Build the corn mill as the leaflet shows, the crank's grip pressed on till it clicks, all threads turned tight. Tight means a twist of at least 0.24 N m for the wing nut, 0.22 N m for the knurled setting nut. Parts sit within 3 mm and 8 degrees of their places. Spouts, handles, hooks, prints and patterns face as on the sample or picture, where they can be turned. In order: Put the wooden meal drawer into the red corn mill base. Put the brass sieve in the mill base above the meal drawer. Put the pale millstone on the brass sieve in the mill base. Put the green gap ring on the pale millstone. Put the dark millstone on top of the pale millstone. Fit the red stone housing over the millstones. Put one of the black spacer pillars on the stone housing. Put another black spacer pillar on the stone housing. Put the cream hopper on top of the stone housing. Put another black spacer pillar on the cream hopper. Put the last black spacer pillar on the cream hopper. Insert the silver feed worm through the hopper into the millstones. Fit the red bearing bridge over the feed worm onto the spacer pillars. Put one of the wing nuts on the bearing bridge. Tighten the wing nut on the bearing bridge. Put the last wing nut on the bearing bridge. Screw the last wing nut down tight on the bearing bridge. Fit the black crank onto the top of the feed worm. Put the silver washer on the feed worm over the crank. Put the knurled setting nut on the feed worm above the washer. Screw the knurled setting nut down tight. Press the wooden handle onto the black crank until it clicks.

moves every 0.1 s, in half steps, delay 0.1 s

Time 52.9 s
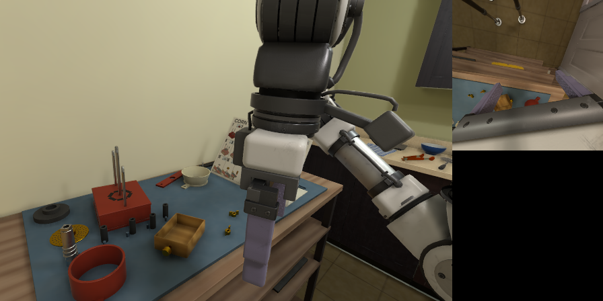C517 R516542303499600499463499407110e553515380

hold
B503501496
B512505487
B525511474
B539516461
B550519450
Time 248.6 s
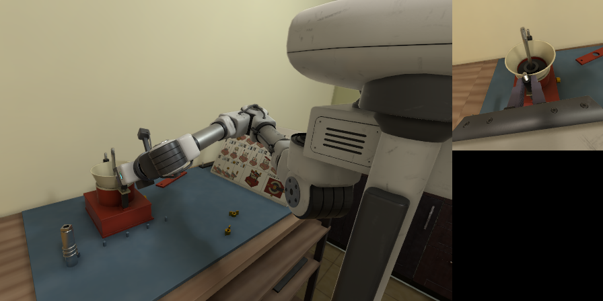C517 R433571397432550554561500579015e526531438

hold
hold
hold
R498502502500500500524
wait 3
R498500500
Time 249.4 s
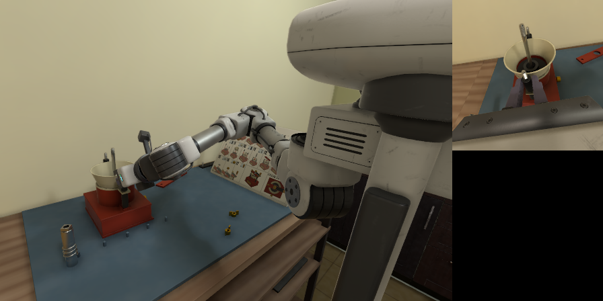C517 R432572397432550554562500579033e526531438

hold
hold
R500500500
R504494494
R514480484
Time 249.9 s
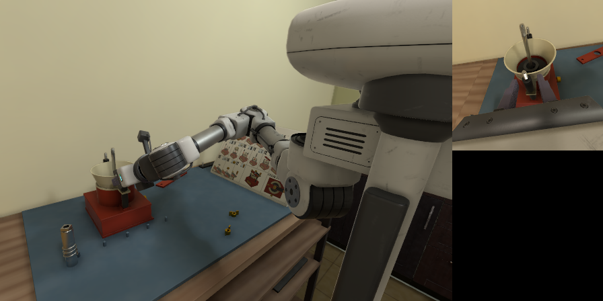C517 R433572397432550553561500579039e525531438

R512468466494502494500
R498462452486508484500
R478464438474514472500e418478464
R462470430464518460500e408460450
R456484426454520454500e408462442
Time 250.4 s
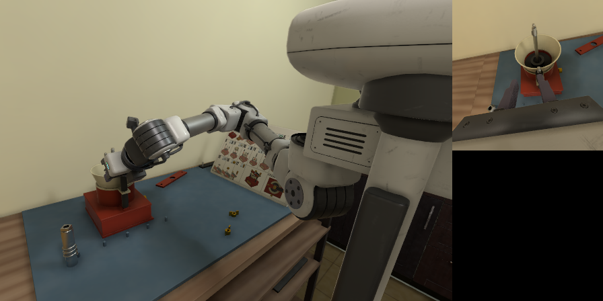C517 R430563384446569549568501574039e512525431

R454504424450520452500e410486444
R458532426448520454500e422502450
R460556430446522456500e430526458
R466562438450520462500e438548466
R470560446456516470500e448560474
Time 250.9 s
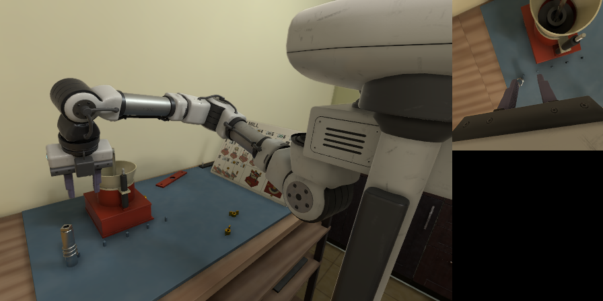C517 R420571366486597517580501559039e492528418

R474548458466512478500
R480536470478510486500
R488522480488506492500
R494512490494502498500
hold
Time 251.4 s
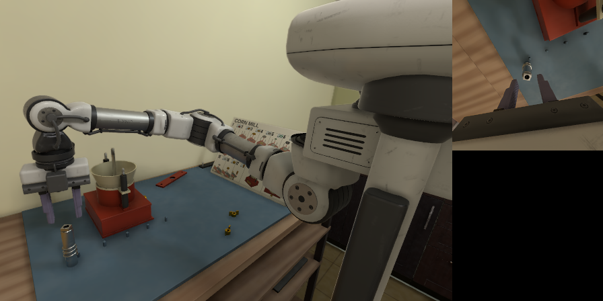C517 R416579359499600500585501553039e486536414

hold
hold
hold
R500512500
R498526500
R498540502500502500500
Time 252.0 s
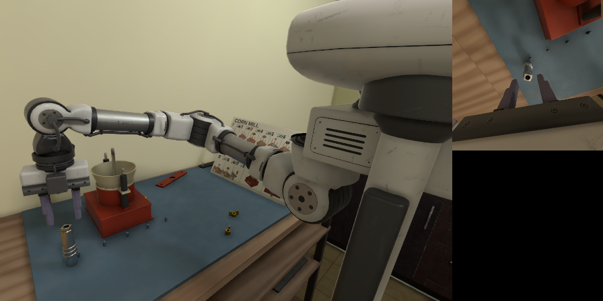C517 R416582359499600500585501553039e486537415

R500544502500504500500
R502546500
R500544500
R500534500
R500520500
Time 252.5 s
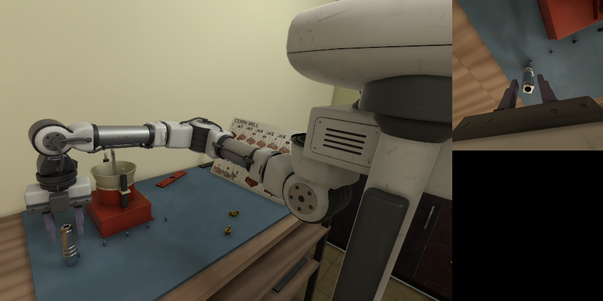C517 R415592359499600500586501552039e486542416

R500508500
hold
hold
R500500500500500500461
hold
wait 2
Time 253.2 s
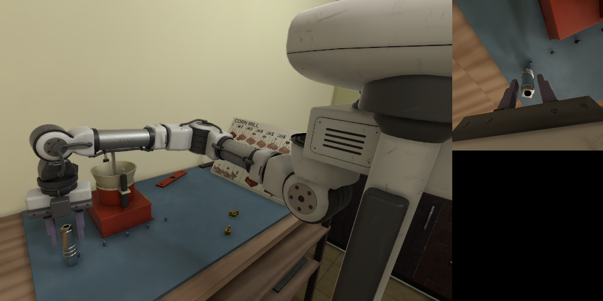C517 R416593359499600500585501552033e486543416

hold
hold
R500498500
R500490500
R498478500
R498468500
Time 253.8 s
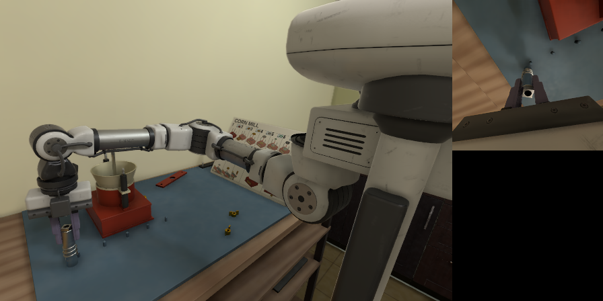C517 R415593359499600500585501552021e486542416

R500468500
R502476500
R500486500
hold
hold
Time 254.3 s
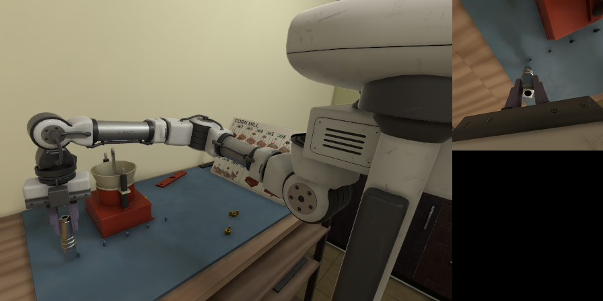C517 R415587359499600500585501552021e486539415

hold
R510482506500496500500
R522462512500494500500
R536438520500488500500
R546422526500484500500e540454526
R550404540500476500500e552436528
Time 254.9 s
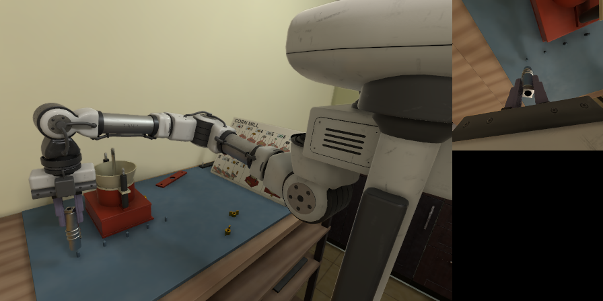C517 R420579362499600500582501557021e491534419

R550392552500472500500e558436528
R538390568500468498500e556448524
R520394582500466498500e552438512
R498404594500466500500e540442504
R484410602500466500500
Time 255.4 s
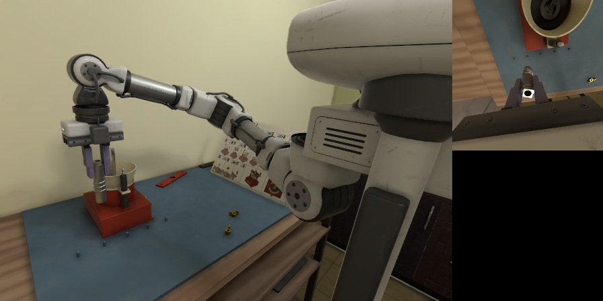C517 R429553378499600499565501576021e504518424

R474418608500468500500
R468426608500470500500
R468440598502476500500
R474456582502484500500
R482482558502492500500
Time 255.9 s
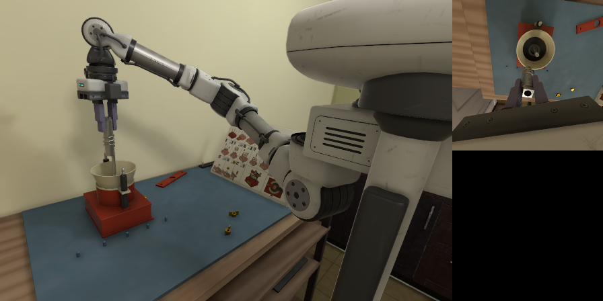C517 R422535404499600500544501590021e503513420

R488502536
R492508518
R496504508
hold
hold
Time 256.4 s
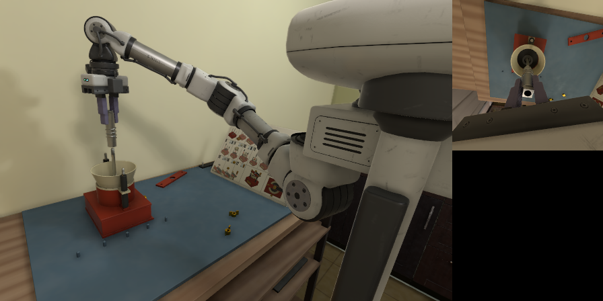C517 R420534411499600500542500591021e502513420

hold
R500502500500498500500
R500506500
R500508500
R500508500
R500510500
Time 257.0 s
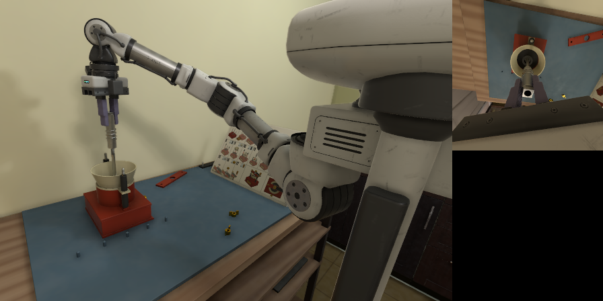C517 R420536411499600500541500591021e502514420

R500510500
R500510500
R500508500
R500508498
R500508498
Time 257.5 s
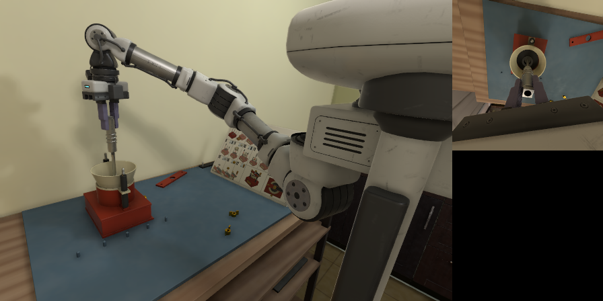C517 R419539411499600500541500591021e503515421

R500510500
R500510500
R500508500
R500508500
R500508500
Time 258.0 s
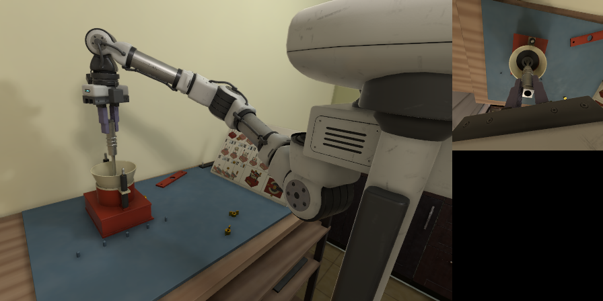C517 R419541411499600500541500591021e503516422

R500498500
hold
hold
hold
hold
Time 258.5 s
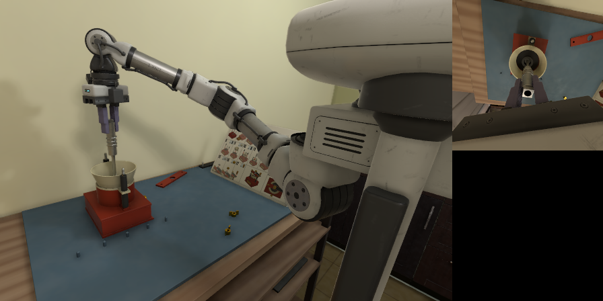C517 R419541411499600500541500591021e503516422

hold
R500500496498500500500
R502502494
hold
R500500494
R500498494
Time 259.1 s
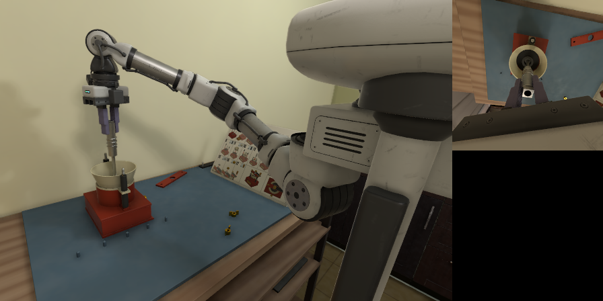C517 R420541410499600500541500591021e503517422

hold
R500500496
R500500500
R500502500
R500502500
R500500500
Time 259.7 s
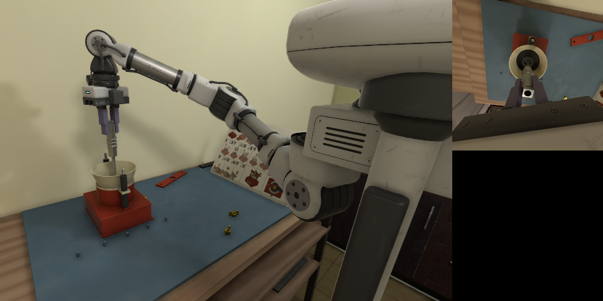C517 R420542410499600500541500591021e503517422

hold
hold
R500516500
R500536500
R500560500
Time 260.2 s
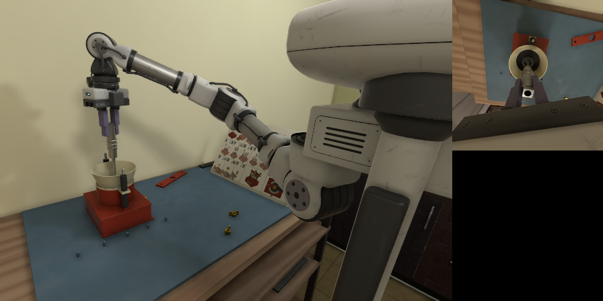C517 R420546410499600500541501591021e504519424

R500570500e514524518
R500576498e518516516
R500572498e514516514
R500560500
R500546500
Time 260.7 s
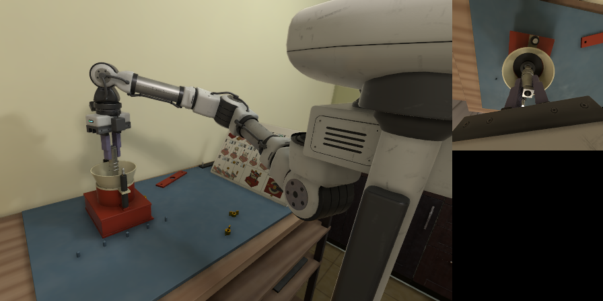C517 R420564411499600500541501591021e507524428

R500526500
R500512500
R500502500
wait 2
R500502500500502500532
hold
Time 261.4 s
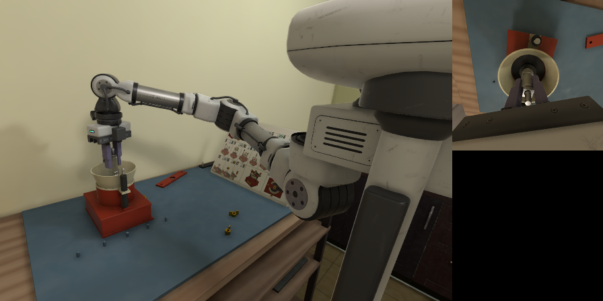C517 R420567411499600500541501591021e507526428

hold
hold
R500500500
hold
R500488500
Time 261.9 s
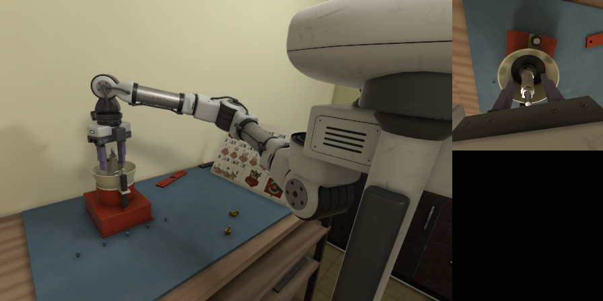C517 R420568411499600500542501591053e507526428

R500470500
R500444500
R500422500500502500500
R506408510500510500500
R514406532500524500500
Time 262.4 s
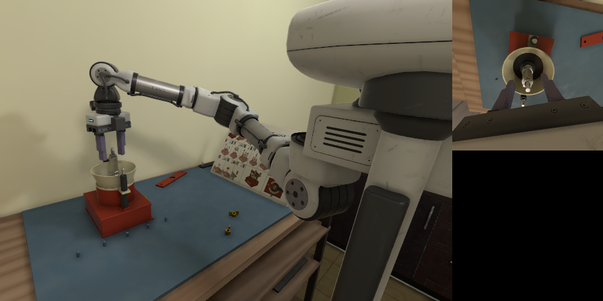C517 R420555411499600499543501590053e506519425

R526426564500536500500
R538460594500544500500
R546488612500548500500
R550502620500550500500
R548514616500552500500
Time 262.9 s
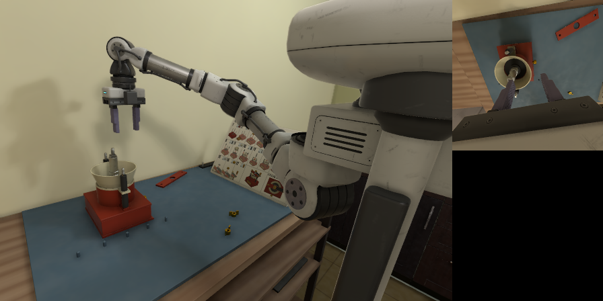C517 R428543431498600500571501571053e515514428

R546528612500554500500
R542548604500556500500
R540566596500556500500
R534582584500556498500
R528596572502556498500
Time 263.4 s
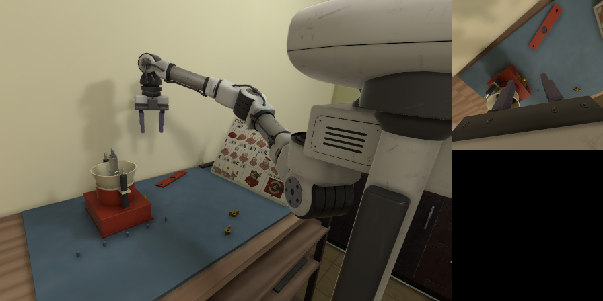C517 R438554458498600499595502530053e523520434

R524604562502556500500
R524610558500554500500
R524610556500550500500
R522612556500548500500
R520606552502542500500
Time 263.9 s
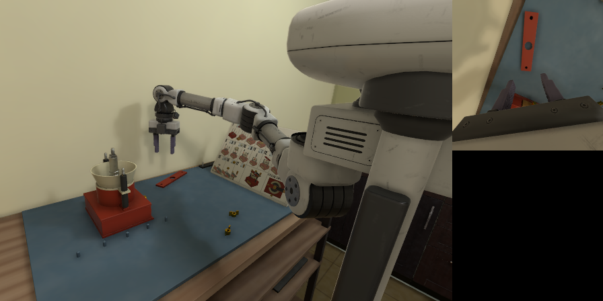C517 R444580473498600500599502483053e528533439

R518592546502534500500
R514570536502524500500
R510550526500516500500
R506530514500508500500
R502514506
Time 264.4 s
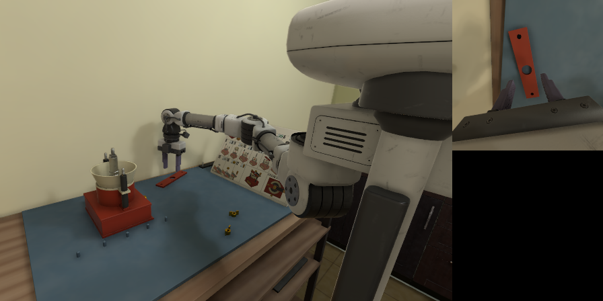C517 R448599483499600500592501460053e528541440

R502504502
R500500502500500500500
R500500500
hold
hold
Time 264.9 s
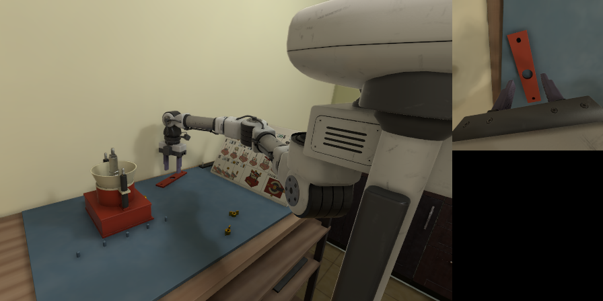C517 R448600484499600501591501460053e528541440

R500512502
R500526504
R498540502
R498542500
R500534500502500500500
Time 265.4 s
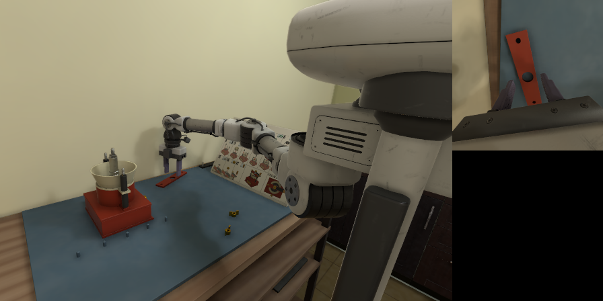C517 R448606484499600500591501460053e528545440

R500520500
R500508500
hold
hold
hold
R500500500500500500460
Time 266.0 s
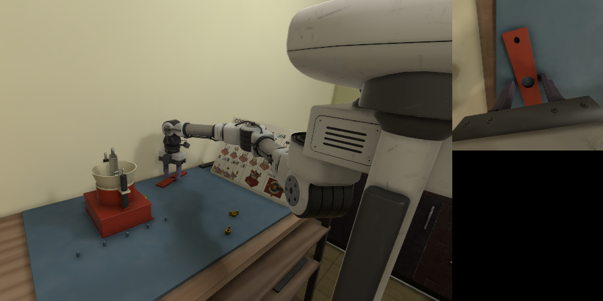C517 R448610484499600501591502460053e528546440

R500500500500500500460
R500500500500500500460
R500500500500500500460
R500500500500500500461
hold
R500494500
R500486500
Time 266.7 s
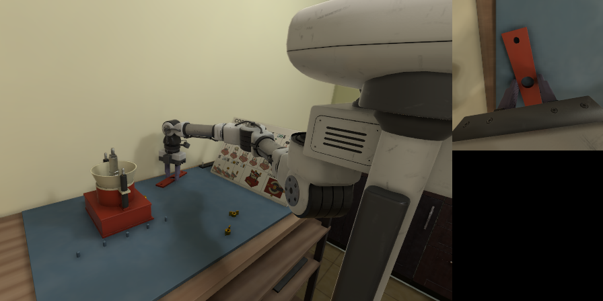C517 R448610484499600501591502460038e528546440

R500474500
R500466500
R500468500
R500478500
hold
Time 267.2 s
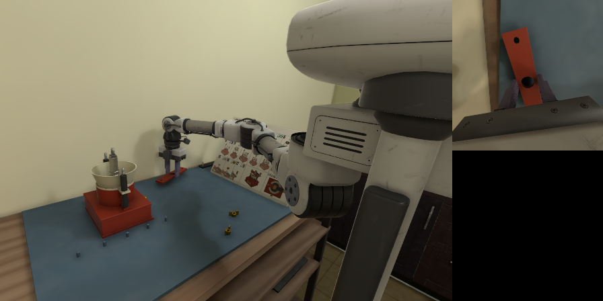C517 R448604484499600501591502460038e528543440

hold
hold
R496480492500496500500
R492460482500492500500e500490500
R488434468500484500500e504474498
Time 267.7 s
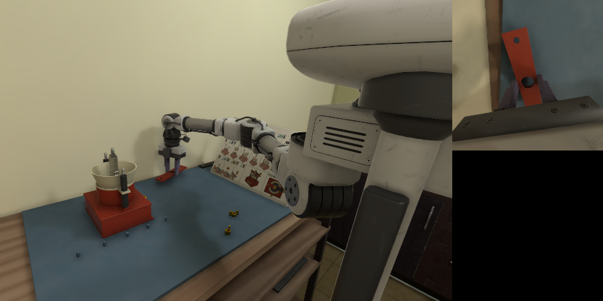C517 R447600483499600501592502462038e528541440

R486420458500478500500
R480400450500468500500
R478386444500462500500
R476380440500456500500
R476382438500454500500
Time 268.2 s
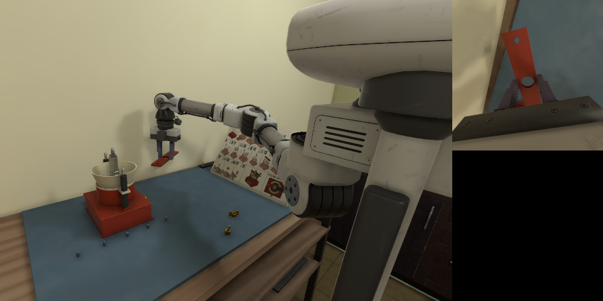C517 R443576470499600501599502489038e527529438

R474388434498452500500
R472394428498452500500
R466406416500452500500
R460422404500452500500
R456446390500452500500
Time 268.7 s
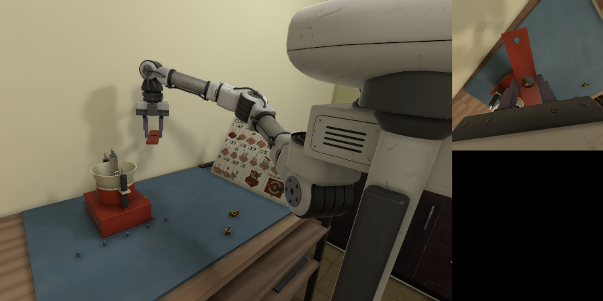C517 R435551450498600501595501531038e521517432

R454466382500454500500
R452484378500456500500
R450494380500460500500
R456504392498468500500
R464506410498478500500
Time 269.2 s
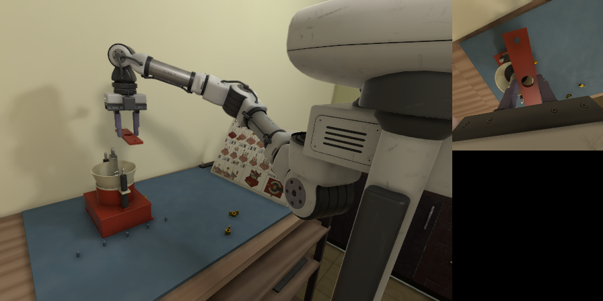C517 R424547420499600501578501563038e511515426

R476514438498486500500
R484518460
R492522482500498500500
R498522494
R500524500
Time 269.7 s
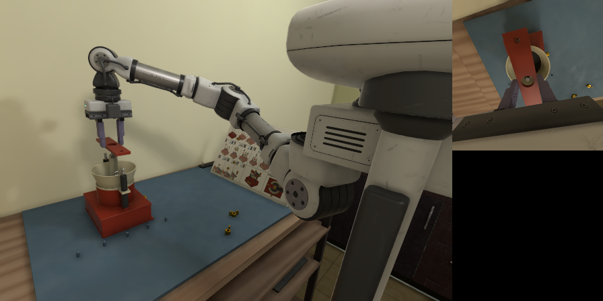C517 R420552411499600500573501568038e507517425

R502526500
R500518500
R500508500
R500500500
hold
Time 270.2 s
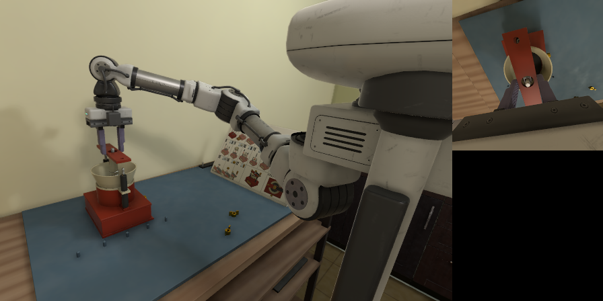C517 R420557411499600500573501568038e507519426

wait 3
R502498500502500502500
hold
R502502500502500502500
R500506500
R500510500
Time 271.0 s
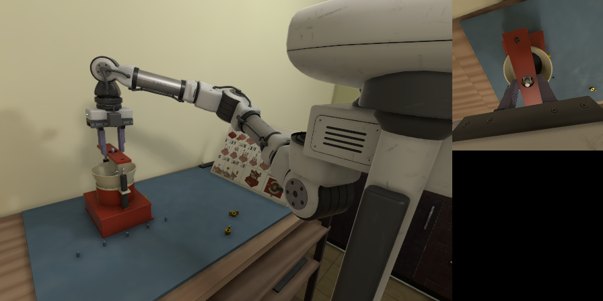C517 R420557411498600501573501568038e508519426

R500510500
R502510500
R502508500
R500514500
R500498500
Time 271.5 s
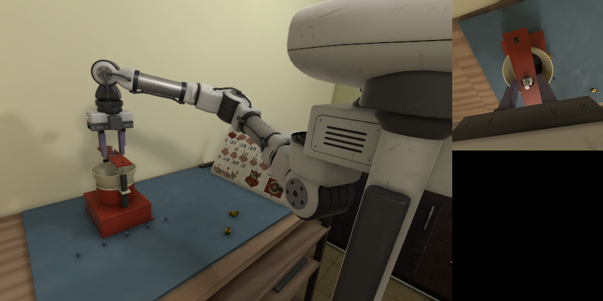C517 R420559411497600501573501568038e508519427

hold
hold
hold
hold
hold
